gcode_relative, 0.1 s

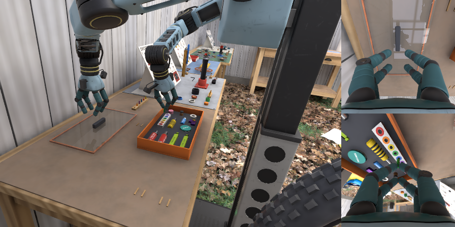R 301 -64 88, -15 -30 -94, 90 -45 0, 1, tips 19 -8 131, 19 9 132, -19 7 131, -19 -7 131. L 520 134 90, 0 0 -100, -100 -5 0, 26, tips 18 21 131, 19 -21 131, -19 -21 131, -19 21 131. Base. Camera 36 707 422, 28 -86 -42, -94 -34 8

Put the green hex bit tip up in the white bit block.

T1 G91 G1 X0.0 Y0.0 Z0.0 A0.0 B0.0 C0.0 S0.0
T2 G91 G1 X0.0 Y0.0 Z0.0 A0.0 B0.0 C0.0 S25.8
